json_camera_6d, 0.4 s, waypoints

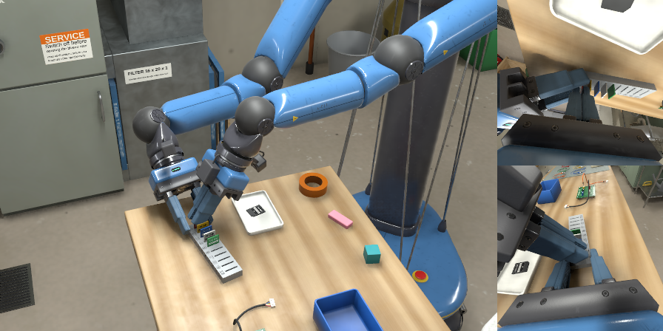R -101 110 1202, 43 86 -26, -86 31 -40, 39. L -96 97 1184, -49 82 29, 51 54 -67, 5. Camera 1707, 1 -78 -62
{"right": {"position": [-0.101, 0.110, 1.202], "rotation": [0.263, -0.399, -0.878, -0.864, 0.308, -0.399], "gripper": 0.039}, "left": {"position": [-0.096, 0.097, 1.184], "rotation": [0.708, 0.177, 0.684, 0.512, 0.539, -0.669], "gripper": 0.005}}

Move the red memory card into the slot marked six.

{"right": {"position": [-0.101, 0.112, 1.203], "rotation": [0.270, -0.386, -0.882, -0.863, 0.309, -0.399], "gripper": 0.026}, "left": {"position": [-0.096, 0.097, 1.184], "rotation": [0.708, 0.176, 0.684, 0.512, 0.539, -0.669], "gripper": 0.000}}
